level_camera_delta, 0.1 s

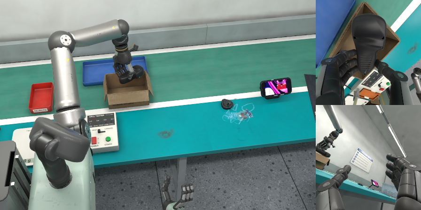R 72 1269 721, 17 -73 66, 70 -38 -61, 87, tips 0 -53 145, 23 51 147, 0 52 147, -23 51 147. L -161 1163 1263, 8 99 -12, 67 -14 -73, 39, tips 0 22 144, 23 -36 146, 0 -34 147, -23 -30 146. Camera 1329, 0 74 67, 100 1 0

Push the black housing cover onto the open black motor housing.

R500500500500500500501t500500500i500501500m500500500r500500500 L500534498500500500485t500470487i500519495m500518496r500519495
